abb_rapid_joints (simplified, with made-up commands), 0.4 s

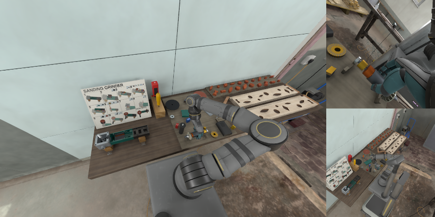R joints 92 63 86 123 -53 105 -154, 262 -142 74, 0 0 -100, -100 0 0, 26, tips 13 20 104, 18 58 105, 3 59 105. Torso joints 588. Base. Camera 14 137 677, 63 -17 -76, -27 -96 0
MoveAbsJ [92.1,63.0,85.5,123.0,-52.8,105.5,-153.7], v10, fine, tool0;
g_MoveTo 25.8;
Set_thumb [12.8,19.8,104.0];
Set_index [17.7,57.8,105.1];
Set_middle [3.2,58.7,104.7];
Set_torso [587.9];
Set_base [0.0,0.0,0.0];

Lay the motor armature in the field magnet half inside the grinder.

MoveAbsJ [80.4,56.9,94.0,121.0,-36.4,106.0,-141.3], v300, fine, tool0;
g_MoveTo 10.8;
Set_thumb [15.0,43.9,95.3];
Set_index [17.0,39.2,98.9];
Set_middle [3.5,50.1,101.7];
Set_base [-0.1,0.1,0.0];
